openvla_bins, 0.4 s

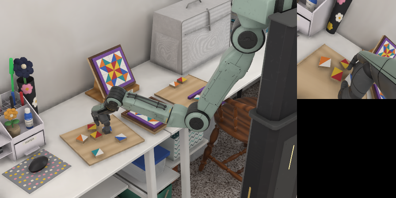R -212 135 2137, 0 85 53, -54 -44 72, 25, tips 22 25 129, 22 87 130, 8 52 89, -13 49 79. Base. Camera 1283, 1 -85 -53

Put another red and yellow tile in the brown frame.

110 141 123 128 106 116 56 128 128 128 128 128 128 128 128 128 128 128 128 128 128 128
